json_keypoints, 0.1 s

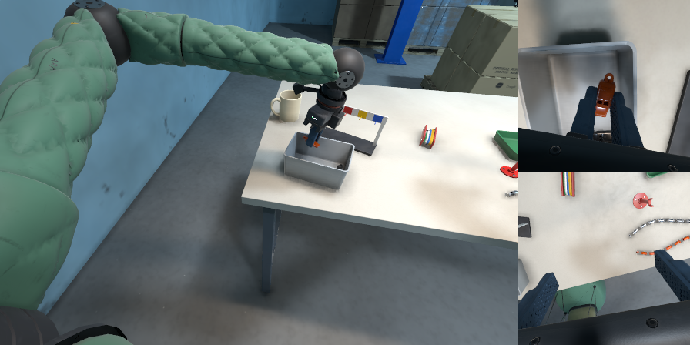R 797 -434 358, 0 0 -100, 0 -100 0, 110. L 714 18 88, 7 17 -98, 91 -42 0, 17. Camera 142 19 493, 69 19 -70, 27 -96 0
{"right": {"points": [797.2, -434.2, 478.5, 797.1, -369.2, 358.5, 797.0, -499.2, 358.4]}, "left": {"points": [704.7, -2.0, 205.8, 730.2, 10.7, 87.8, 696.8, 26.1, 88.0]}}

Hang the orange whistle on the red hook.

{"right": {"points": [797.1, -434.2, 478.4, 797.0, -369.3, 358.3, 796.9, -499.3, 358.4]}, "left": {"points": [705.0, -12.7, 221.1, 730.2, 8.2, 105.2, 713.4, 19.0, 105.2]}}
